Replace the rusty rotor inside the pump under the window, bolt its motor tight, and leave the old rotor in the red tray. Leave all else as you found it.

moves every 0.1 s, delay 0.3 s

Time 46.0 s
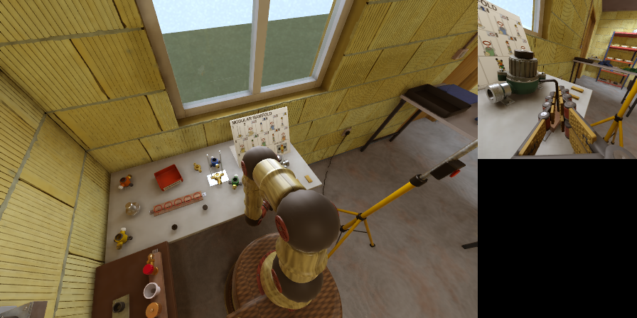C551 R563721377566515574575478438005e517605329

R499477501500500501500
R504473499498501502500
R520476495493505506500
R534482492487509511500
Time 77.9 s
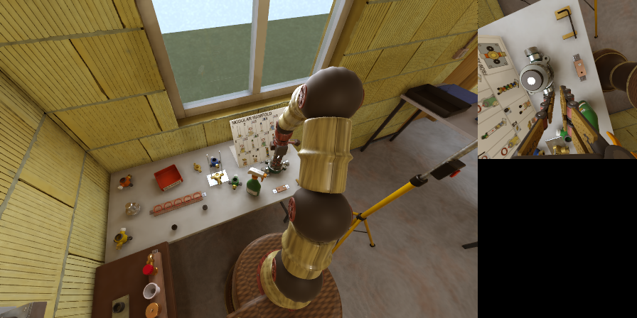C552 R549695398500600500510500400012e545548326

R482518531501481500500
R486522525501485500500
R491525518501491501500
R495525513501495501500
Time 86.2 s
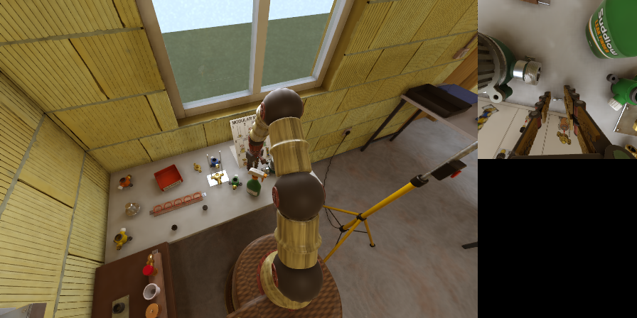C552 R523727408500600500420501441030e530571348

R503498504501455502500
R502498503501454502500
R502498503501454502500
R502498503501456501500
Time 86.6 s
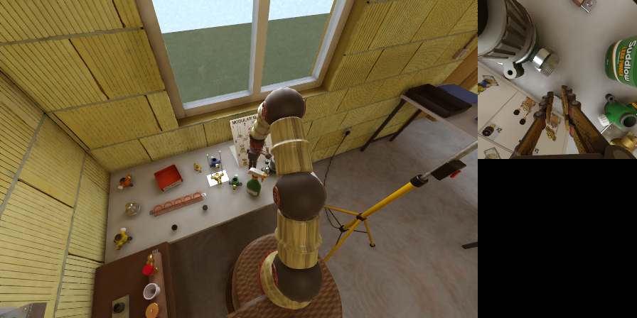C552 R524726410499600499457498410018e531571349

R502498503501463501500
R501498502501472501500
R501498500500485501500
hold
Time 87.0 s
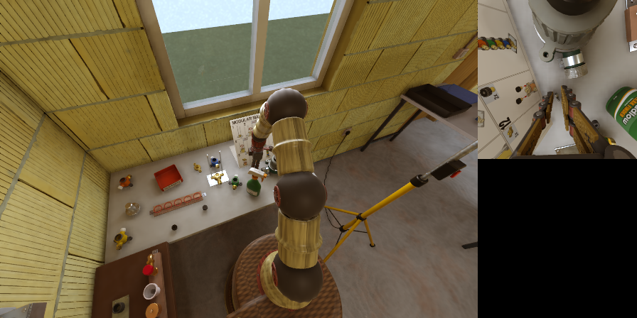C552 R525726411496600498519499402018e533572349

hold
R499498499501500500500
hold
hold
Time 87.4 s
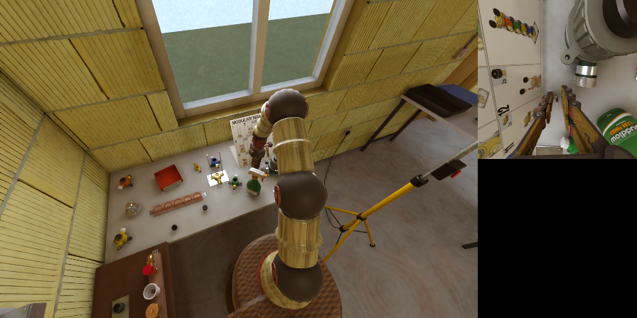C552 R525726412495600497543500410018e533572350

R500503499500502500500
R499506499500503500500
R499509499
R499507499
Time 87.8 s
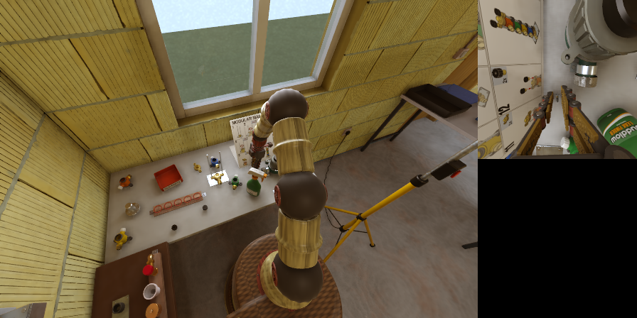C552 R525726412495600498543500410018e533572349

hold
R500499499
hold
hold
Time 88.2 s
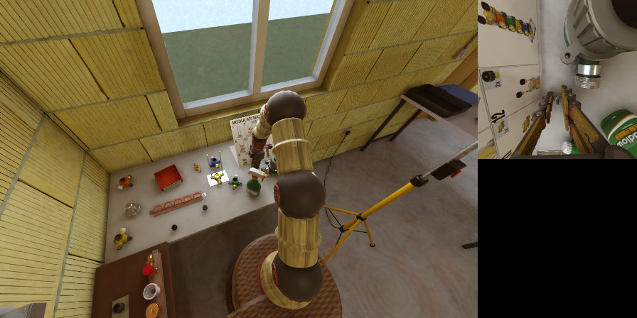C552 R525730412495600498541500409018e533575351

R500499499500500500482
hold
hold
hold
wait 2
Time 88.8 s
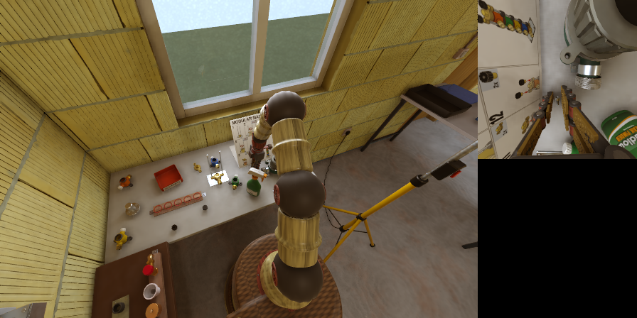C552 R525730412495600498541500409017e533575351

hold
hold
hold
hold
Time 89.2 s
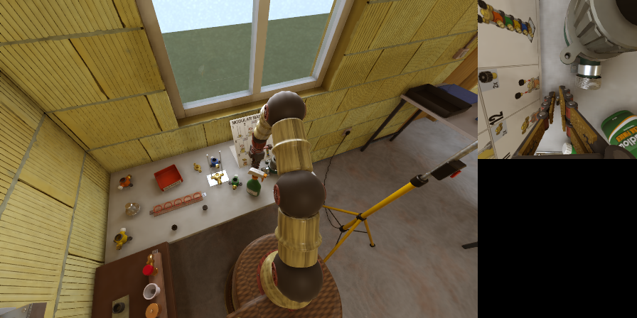C552 R525730412495600498541500409009e533575351

hold
hold
R500490499
R500480499
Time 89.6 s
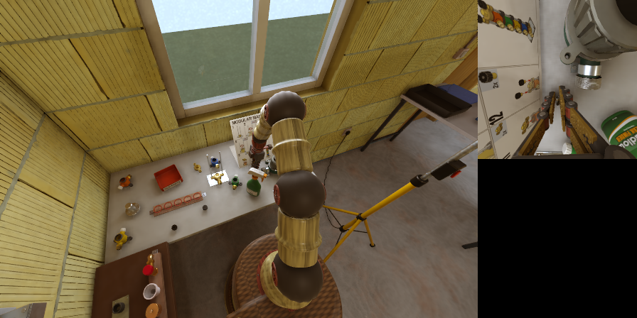C552 R525730412495600498541500409008e533575351

R500467499
R502459497499500499500
R507453493498498496500
R515454487497496493500
R528464478496492488500
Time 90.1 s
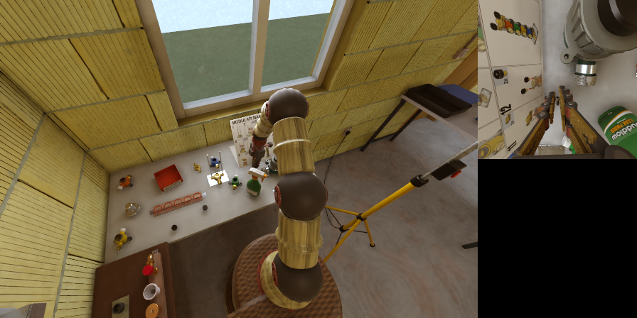C552 R525723412495600498541500409008e533570348

R539475470496490485500
R545481467498489483500
R547482467502490483500
R547482467505490484500
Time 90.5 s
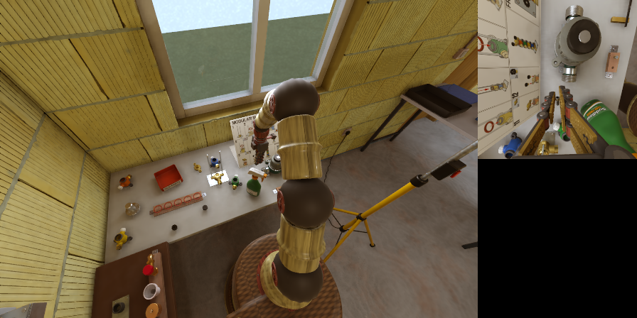C552 R531706408504600496546494411008e534559339

R547482467508490485500
R547482467510490486500
R546483468512491486500e507483467
R538487472513491486500e505488470
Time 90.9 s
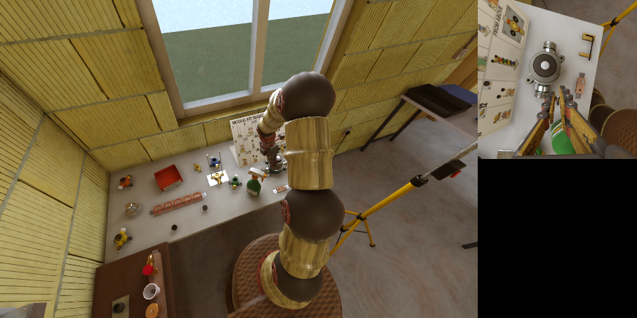C552 R552698393528596501557485419008e536548324

R530492475514491487500
R520499478515491488500
R513503481517491488500
R505508483518491488500
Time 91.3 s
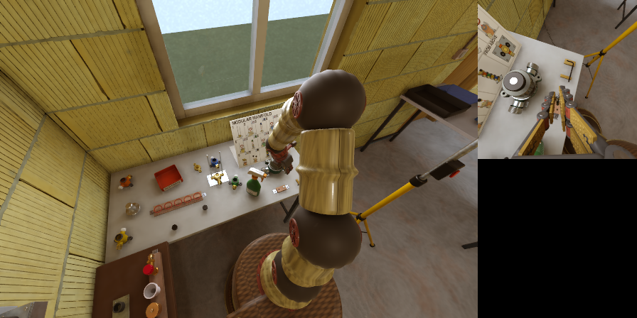C551 R567693384542589519564487424008e539543314

R498513486520491487500
R491518490521491487500
R484523492521491488500
R479525494521491488500
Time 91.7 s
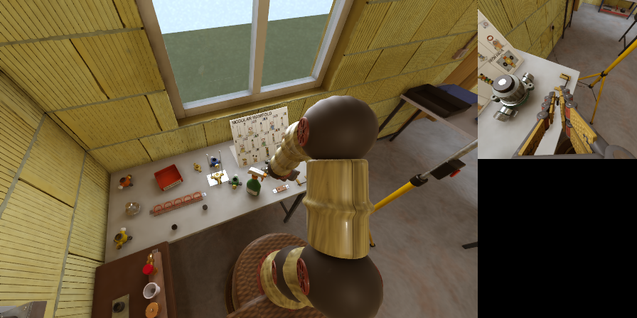C551 R574694376552574543571491430008e538548301

R476527495521491488500
R474528495520492489500
R477529495518493490500
R482528496514495492500
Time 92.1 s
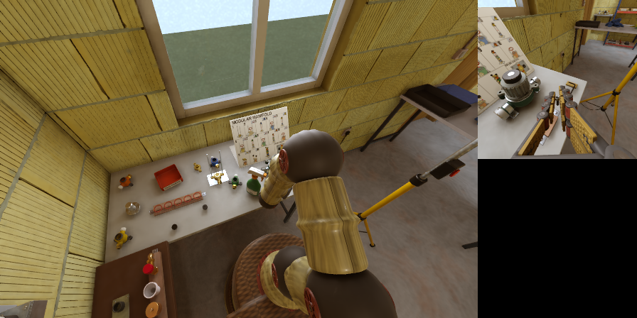C551 R568702374556548567578497437008e533567304

R490525496508497496500e481547528
R496521498e486529529
R500517499500499500500
R501513499e496515515
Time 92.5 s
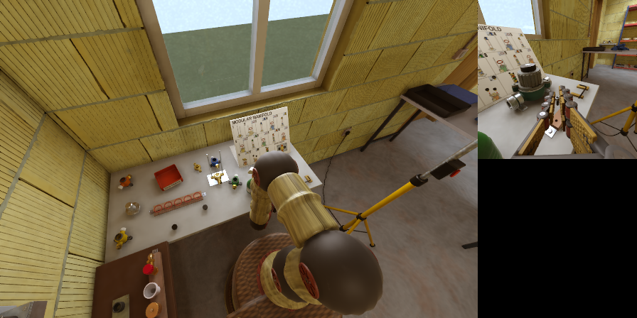C551 R560713372555521581583499444008e523594314

R501507498e496509513
R501503499e497506510
hold
hold
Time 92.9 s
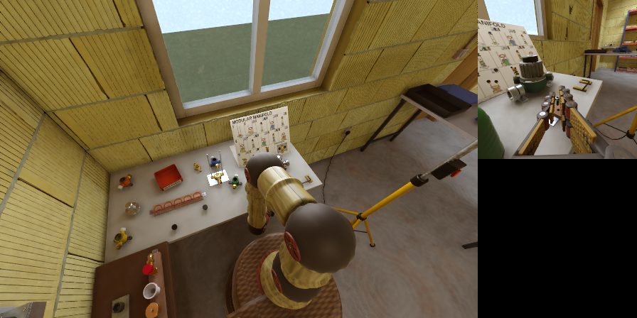C551 R559721371554518582584500445008e519604322

hold
hold
hold
R501499500
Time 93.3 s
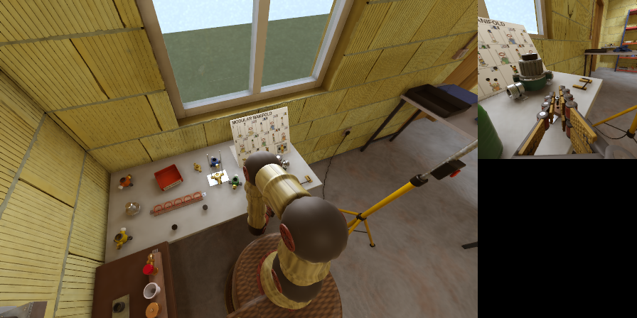C551 R559722371554519582584500445008e518605324

R501500500
hold
R501499500
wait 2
R501500499
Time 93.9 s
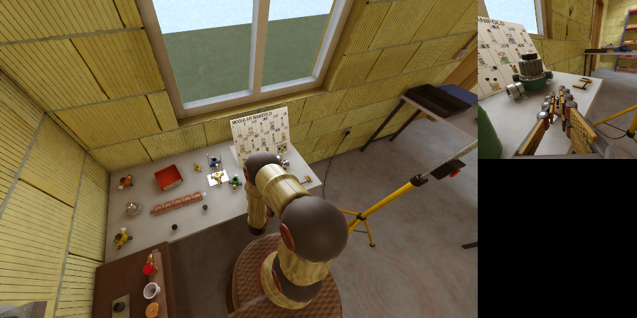C551 R559722372554519582584500445008e518606325

R501503499e498506507
R501505499e496508510
R500504500e496507510
R500502499e497506508
R501501499e497505508
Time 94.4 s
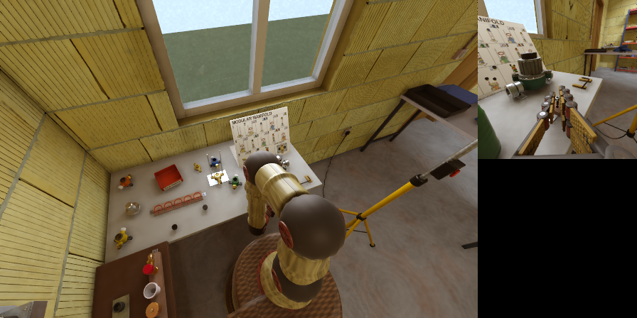C551 R559724372554519582584500445008e518607326

R501501499e498504506
Re499503503
hold
hold
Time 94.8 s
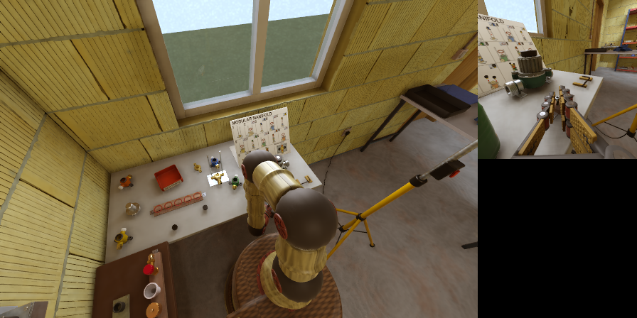C551 R559726372554519582584500445008e517609329

R501499499500500500516
hold
hold
hold
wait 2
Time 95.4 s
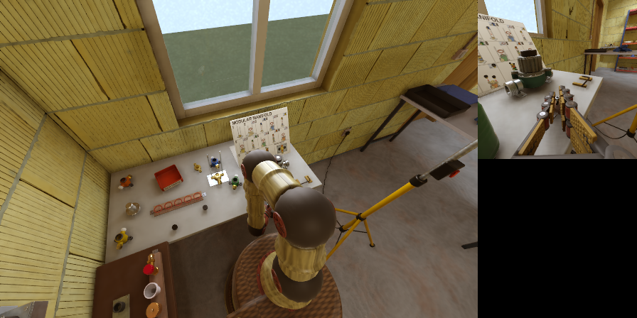C551 R559726372554518582584499445008e517610330

R501500500
hold
hold
hold
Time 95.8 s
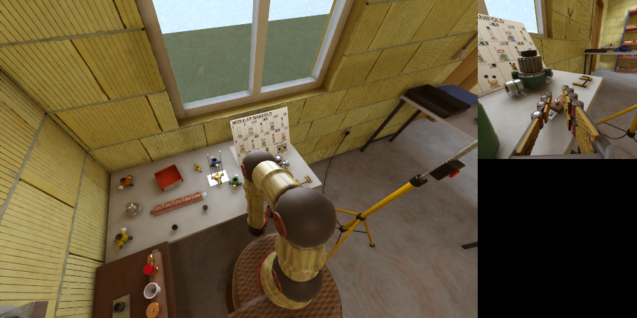C551 R559726372554518582584499445024e517610330

hold
hold
hold
hold
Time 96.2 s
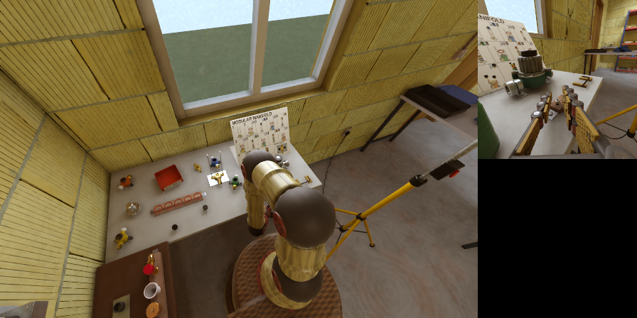C551 R559726372554518582584499445024e517610330

hold
hold
R502491499500500501540
R505483500498501501540
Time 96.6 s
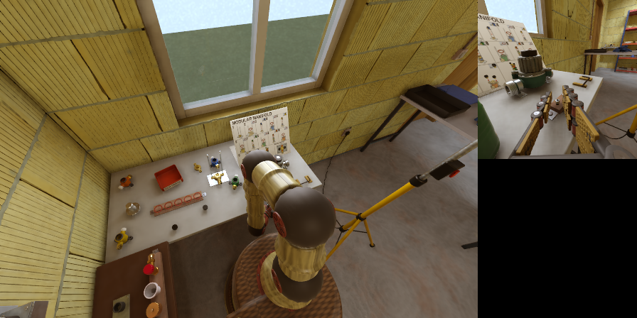C551 R559726372554518582584499445024e517610330

R518477503493503502540
R533477505487506503540
R545477509483509506540
R548478511481512509540
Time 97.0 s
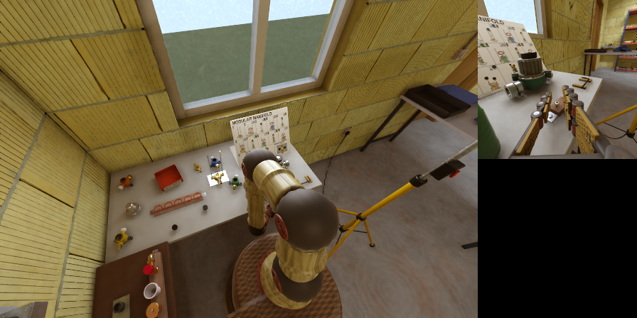C551 R560722372554520581583499445025e520602329

R544478514483515514540
R536478516487518520540
R526477519493524526540
R515477522498529529500
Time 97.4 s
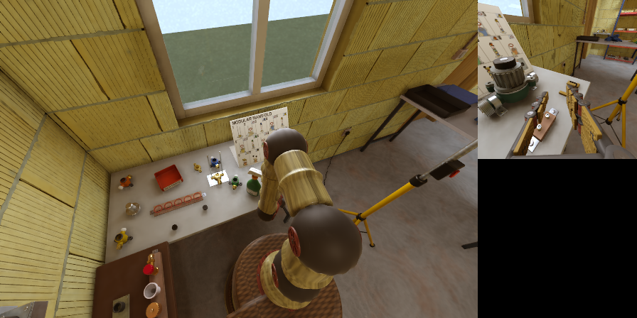C551 R575715375560540569577493437045e533582326

R503479523502532531500
R494482524505533530500
R488485523507534528500
R484487522507534525500
